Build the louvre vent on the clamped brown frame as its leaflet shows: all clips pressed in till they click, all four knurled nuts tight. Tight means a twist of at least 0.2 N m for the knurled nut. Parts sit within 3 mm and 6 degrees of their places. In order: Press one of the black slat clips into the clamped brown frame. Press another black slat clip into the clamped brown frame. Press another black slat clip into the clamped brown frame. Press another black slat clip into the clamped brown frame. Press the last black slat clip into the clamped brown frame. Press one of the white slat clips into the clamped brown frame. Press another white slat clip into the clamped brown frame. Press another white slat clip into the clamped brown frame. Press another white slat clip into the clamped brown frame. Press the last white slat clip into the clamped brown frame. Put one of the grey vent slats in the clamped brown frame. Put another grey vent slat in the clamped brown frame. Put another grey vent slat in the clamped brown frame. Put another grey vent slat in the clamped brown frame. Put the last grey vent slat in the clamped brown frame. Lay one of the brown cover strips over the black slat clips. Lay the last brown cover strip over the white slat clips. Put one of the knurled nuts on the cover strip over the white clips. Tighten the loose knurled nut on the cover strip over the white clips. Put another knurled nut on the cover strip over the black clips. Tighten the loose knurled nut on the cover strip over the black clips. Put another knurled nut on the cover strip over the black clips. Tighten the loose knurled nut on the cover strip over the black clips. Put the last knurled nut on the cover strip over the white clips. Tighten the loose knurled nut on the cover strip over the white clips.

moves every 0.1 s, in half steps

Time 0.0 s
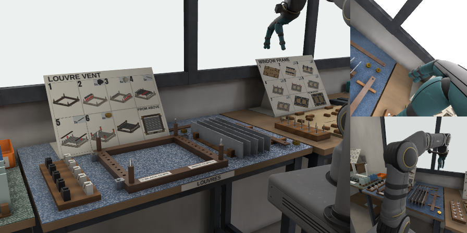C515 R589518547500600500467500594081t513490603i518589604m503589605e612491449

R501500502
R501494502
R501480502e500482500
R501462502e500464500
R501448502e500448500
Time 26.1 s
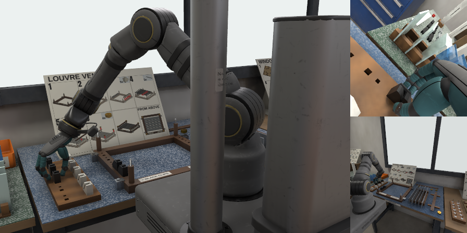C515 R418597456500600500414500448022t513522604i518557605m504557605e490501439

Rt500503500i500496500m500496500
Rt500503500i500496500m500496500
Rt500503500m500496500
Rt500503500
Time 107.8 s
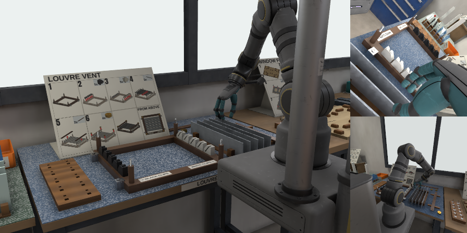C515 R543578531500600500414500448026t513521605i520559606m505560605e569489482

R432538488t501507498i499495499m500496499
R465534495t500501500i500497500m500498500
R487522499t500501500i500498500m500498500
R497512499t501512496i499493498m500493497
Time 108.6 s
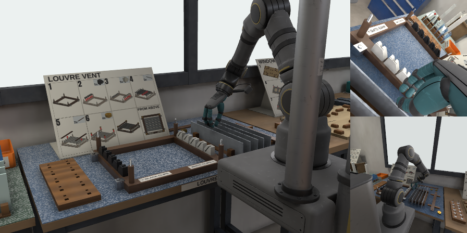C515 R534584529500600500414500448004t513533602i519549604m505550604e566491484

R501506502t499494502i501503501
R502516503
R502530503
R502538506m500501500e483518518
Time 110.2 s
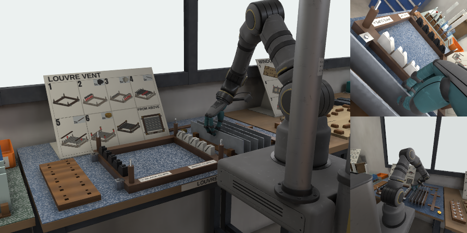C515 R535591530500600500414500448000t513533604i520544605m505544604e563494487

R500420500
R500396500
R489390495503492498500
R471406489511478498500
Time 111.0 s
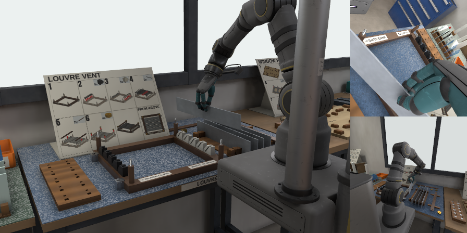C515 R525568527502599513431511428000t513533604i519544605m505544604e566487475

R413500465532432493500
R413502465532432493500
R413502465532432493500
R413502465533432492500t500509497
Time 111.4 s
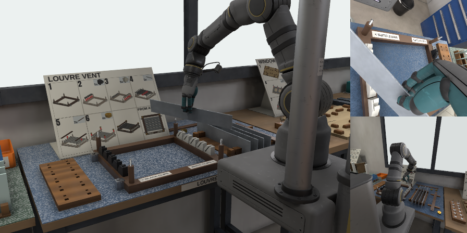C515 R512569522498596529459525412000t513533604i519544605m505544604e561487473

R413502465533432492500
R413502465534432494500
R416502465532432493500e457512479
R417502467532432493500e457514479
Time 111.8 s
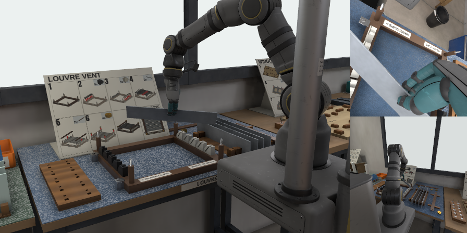C515 R497569517488589544496544410000t512533604i519544605m505544604e555489470

R420502467532434493500
R427506470532436493500
R440516475527446494500
R453532481519462497500
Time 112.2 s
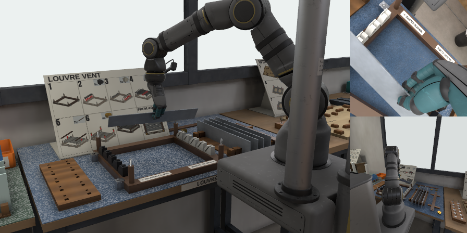C515 R482570511472581552533559426000t512533604i519544605m505544604e548492467

R471544489511478498500
R484546494
R494536499
R500522500
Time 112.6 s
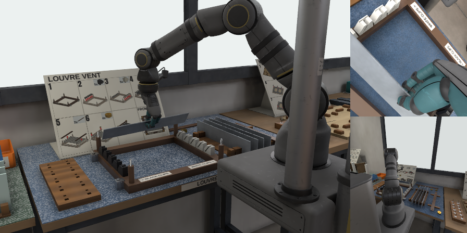C515 R478577510468579553540562433000t512533604i519544605m505544604e544494468

hold
hold
hold
hold
hold
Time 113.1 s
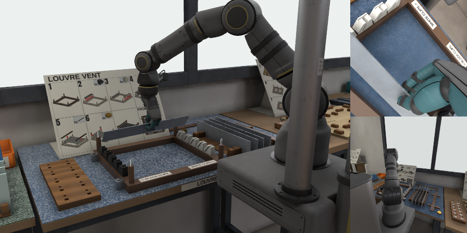C515 R478579510468578553540562433000t512533604i519544605m505544604e544495468

hold
hold
hold
R504506502502496506500
R506514501504494509500
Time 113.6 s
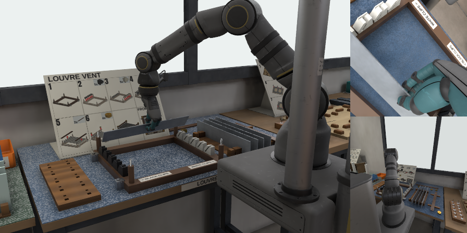C515 R478579510467578553540563433000t512533604i519544605m505544604e544495468

R506522501505492514500
R507526500505492514500
R506526501
R504524502502496506500
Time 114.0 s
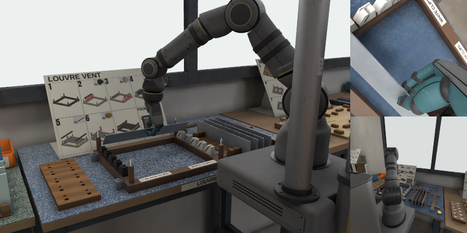C515 R479583510459574554538567436000t512533604i519544605m505544604e546493468

R499522506
R497518509t499510496i500496498
hold
R499504506
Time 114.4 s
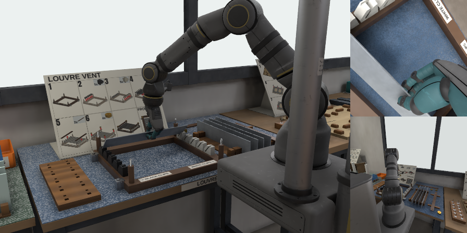C515 R478586511459574553538567437000t512533603i520544605m505544605e545494469

hold
hold
R505498504
R506498508500502500500
R504502509502504499500
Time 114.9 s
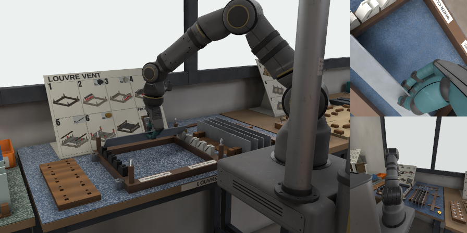C515 R479586511459574554538567436000t512533603i520544605m505544605e545494469

R498506511501506497500
R494510509
R493510512501504497500
R492512513
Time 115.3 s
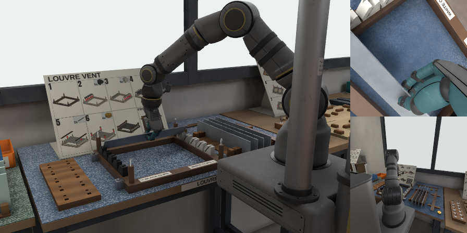C515 R477588513461574555537567436000t511533603i520544605m505544605e543496470

R490514514503502498500t501509497
R490518517503502498500
R491520516
R495514513
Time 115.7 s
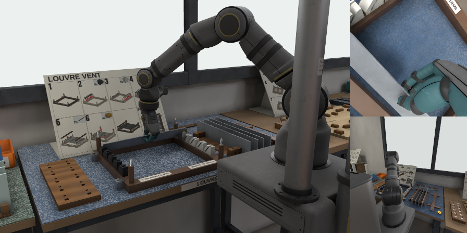C515 R476591515463574556537567436000t512533604i520544605m505544605e540499471

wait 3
Rt501507497i499497499m500497498
Rt500502500i500499500m500499500
Rt500499500i500501500m500501500
Rt500499500i500501500m500501500
Rt500498500i500502500m500502500
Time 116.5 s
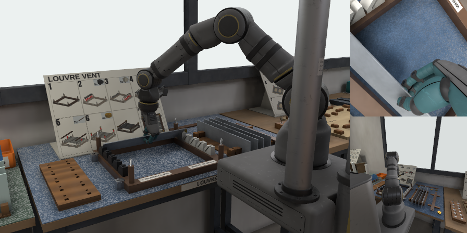C515 R475592516463574557537568437001t512532604i521546605m505546605e539500471

R501500502t500498500i500503500m500502500
Rt500497500i500504500m500504500
Rt500498500i500503500m500503500
Rt501498500i500503500m500503500
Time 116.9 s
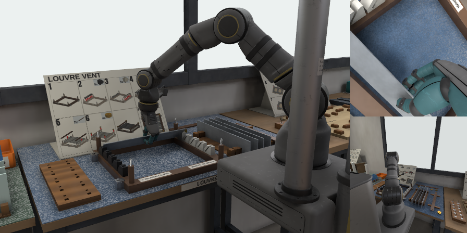C515 R475592516463574557537568437008t511529604i521549605m505549605e539500471

Rm500502500
R502498499t501498500i499502500m500502500
R506490494
R510478486t500499501m501501501
R514460478496506501500
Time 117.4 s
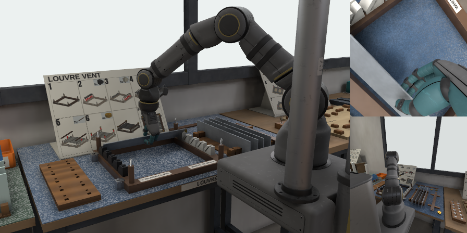C515 R476591515463574557537568437012t512527604i520552605m505552605e540499471

R518444476493512500500
R524432486485528503500
R536430500476542504500
R556442518468556507500
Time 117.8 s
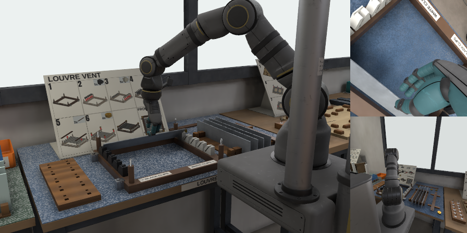C515 R480581512469577556528564428013t512527605i520552605m506552606e545494469

R575460529464564507500e541478511
R592476536464568507500
R602486540464568507500
R607490544464568507500
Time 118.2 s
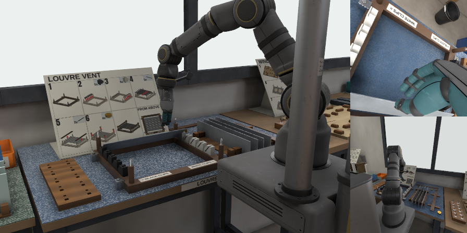C515 R493576517485586548495548412013t512527605i520552605m506552606e553490471

R608494542461568507500
R606496542461568507500
R606498542462568509500
R612504545464568507500
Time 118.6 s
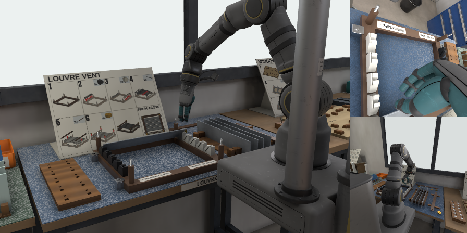C515 R511575523497595532459528413013t512527605i520552605m506552606e560488474

R618512546464568507500
R619518547464568507500
R612522545464566507500
R596524539468558507500
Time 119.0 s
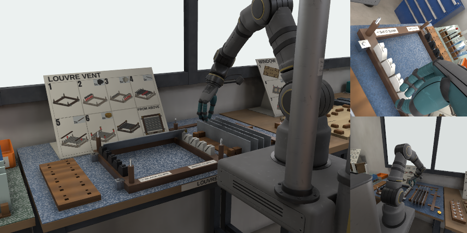C515 R530578530501599512428509432013t512527605i520552605m506552606e566489480

R576524531475548505500
R550528520482530502500
R528530510e496516522
R512524504
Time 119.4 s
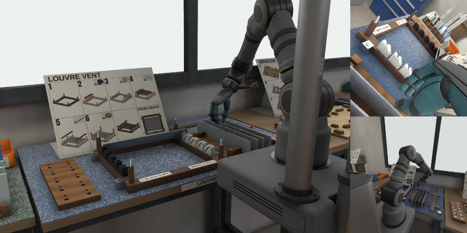C515 R540582533500600501415500448013t512527605i520552605m506552606e568491486

hold
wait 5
R498500501
hold
hold
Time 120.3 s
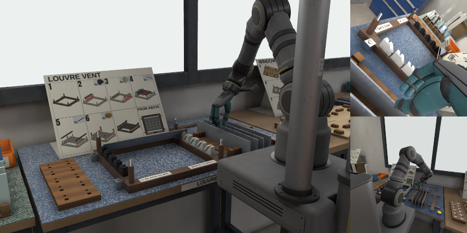C515 R541584533500600500414500448013t512527605i520552605m506552606e567492486

R499510503
R499522503
R501536504
R501542504
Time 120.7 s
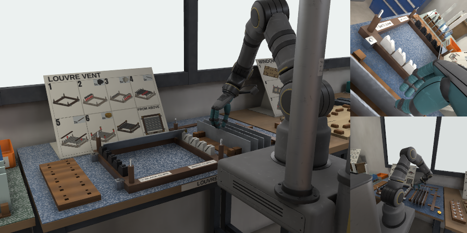C515 R541587534500600500414500448013t512527605i520552605m506552606e566494488

R502538503
R501532502t500504500i500498501m500496500
R501520502t500506500i500496501m500494500
Rt500506500i500495500m500494500
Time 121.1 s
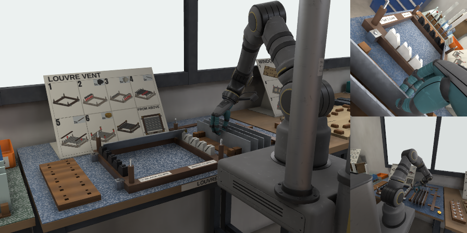C515 R541592534500600500414500448010t512528605i520551606m506550606e565496491

Rt500506499i500493499m500494499
R500498500t500500499i500493499m500495499
R500488500t501505498i500498499m499498499
R500474500t501510497i499498499m499497498
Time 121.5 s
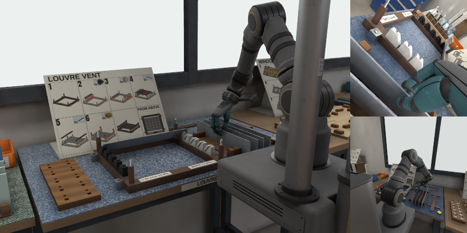C515 R541593534500600500414500448001t512531605i520544605m506544605e565496491

R501454502t502515495i499497498m499496497
R503434501t501513496
R500408500i499494498m500494497
R496390498500498500500t501511496
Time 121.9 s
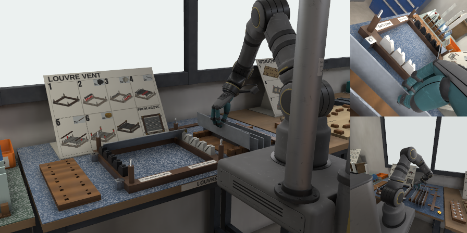C515 R541584534500600500414500448000t513534604i520546605m505545605e567492486

R481396486506486498500
R462418475515470497500
R437452461523454494500
R421478452527442494500
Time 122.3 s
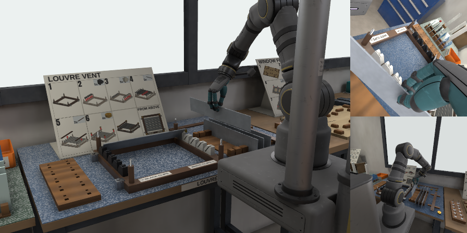C515 R536569531501600507422505438000t513534604i520545605m506545605e569487478

R414494445529434493500
R413500443532432493500
R413502443533432492500
R411500444533432492500
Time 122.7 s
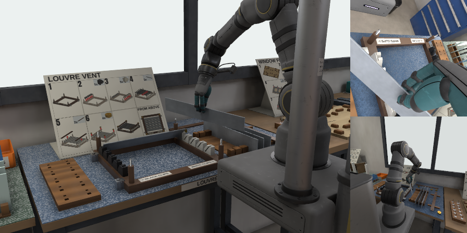C515 R522569523500597525451521416000t513534604i520545605m506545605e566485472

R411500444533432492500
R413500446532432493500
R414502445532432493500
R414502445532432493500e466504475
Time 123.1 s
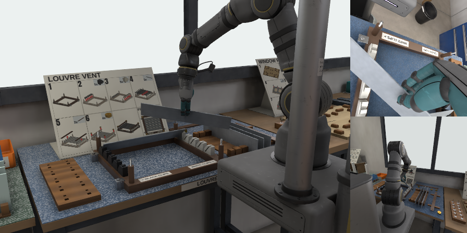C515 R507569514491591540487539409000t513534604i520545605m506545605e562485469

R414502445533432492500
R415502446533434492500
R422506449532436493500
R431510455530440494500
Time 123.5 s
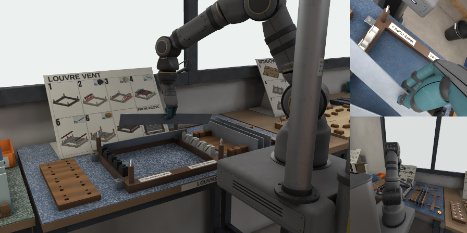C515 R492569505478583551522555420000t513534604i520545605m506545605e556487465

R445524465521454495500
R460538476515470497500
R478546486506484498500
R491544494
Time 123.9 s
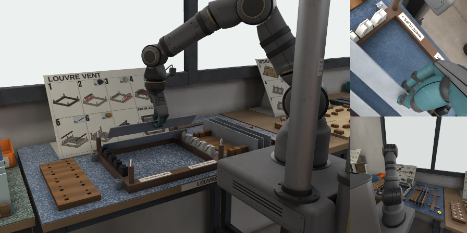C515 R484575500469579553540562432000t513534604i520545605m506545605e551489464

R499528498
hold
R501504502
hold
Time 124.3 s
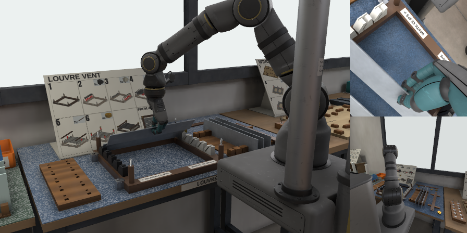C515 R484578500468578553541562433000t513534604i520545605m506545605e550490464

hold
hold
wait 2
R504498502
hold
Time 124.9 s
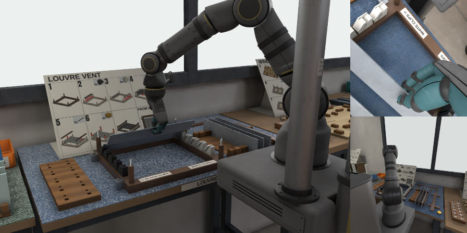C515 R484579500468578553541562433000t513534604i520545605m506545605e550490464

hold
hold
hold
R503506501502500503500
R502516499504500507500
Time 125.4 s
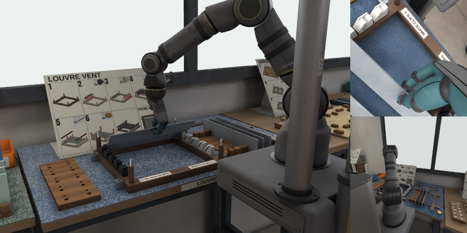C515 R484579500467578553540563433000t513534604i520545605m506545605e550490464

R503524498504500507500
R503526498504502507500
R502524499
R499520503
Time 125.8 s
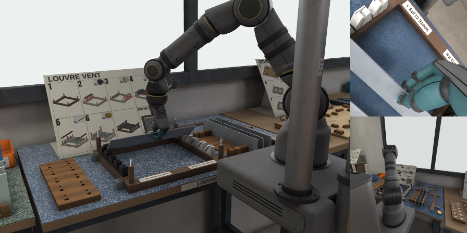C515 R484583500465575556537566434000t513534604i520545605m506545605e550490464

R497516507
R497514509
hold
R499504506
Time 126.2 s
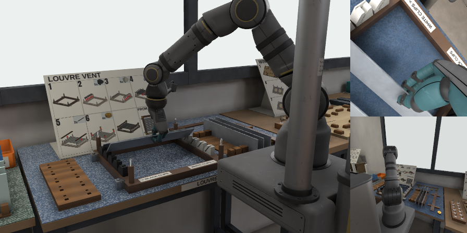C515 R483586501465575556537566434000t513534604i520545605m506545605e548491465

hold
hold
hold
R505498504
R507498507t501510496i498494497
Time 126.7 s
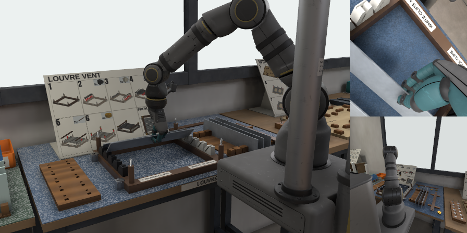C515 R483586501465575556537566434000t513534604i520545605m506545605e548491465

R504502509500502500500
R500506510502504499500
R495508511501504497500
R493510512501504497500
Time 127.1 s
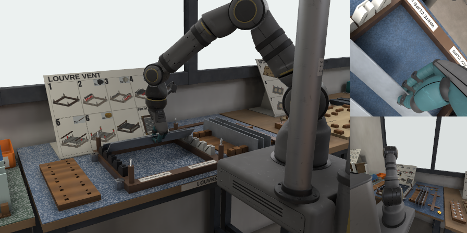C515 R483587502466575556537566434000t512534604i519545605m506545605e547492466

R492512513501502497500
R490516514502502496500
R491518516
R490520517502502499500
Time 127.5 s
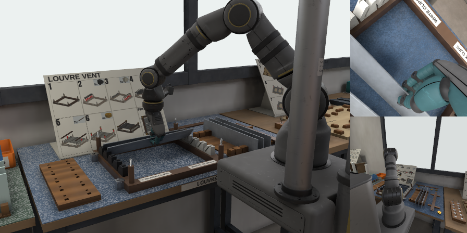C515 R481589504469576557537565434000t512534604i519545605m506545605e544494467

R495514513
hold
hold
hold
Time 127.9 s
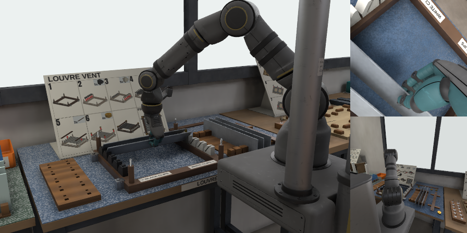C515 R481591506469575558537566434000t512534604i519545605m506545605e543496468

Rt501505498i500497499m499497498
Rt501500500i500500501m500499500
Rt500499500i500501500m500501500
Rt500499500i500502500m500502500
Rt500498500i500502499m500502500
Rt500497500i500503500m500503500
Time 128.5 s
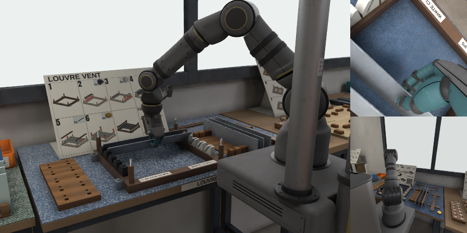C515 R481591506469575558537566434004t512531604i520547605m506548605e543496468

R501500502t500495500i500505500m500506500
Rm500505500
Rm500503500
hold
R503494498
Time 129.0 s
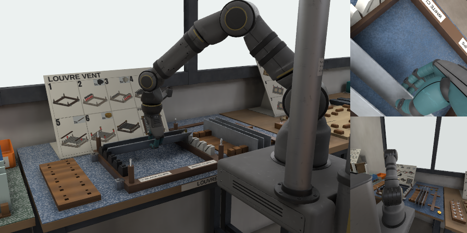C515 R481591506469575558537566434013t512527604i520552605m506553605e543496468

R508484490
R512468482498502501500m499500500
R515452475496506501500
R521438481489518502500
